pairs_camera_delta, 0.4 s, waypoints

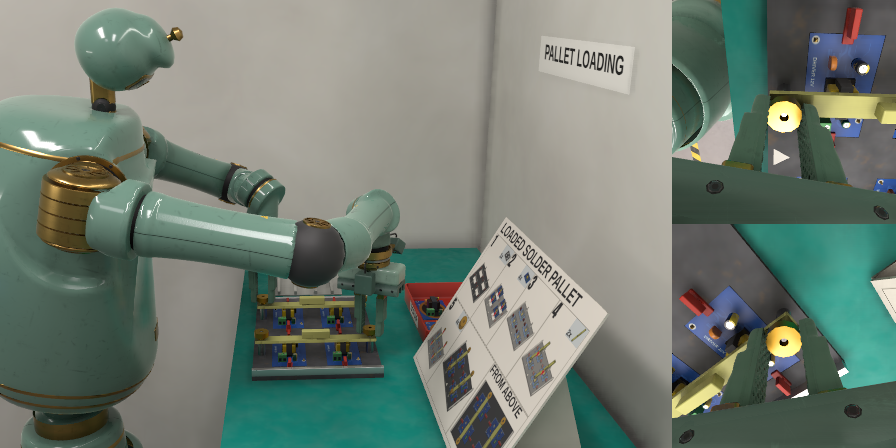R 61 185 1356, -1 96 28, 93 11 -35, 25. L -144 142 1494, -1 96 28, 99 4 -12, 23. Base. Camera 611, 1 -96 -28

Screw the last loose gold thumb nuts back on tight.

R: position x=+0 y=+0 z=+1 rotation rx=+0.2 ry=-17.6 rz=-5.5 grip=+15 | L: position x=+0 y=+0 z=+0 rotation rx=+0.2 ry=-17.8 rz=-5.1 grip=+17 | base forward=+0 left=+0 turn_left=+0.1
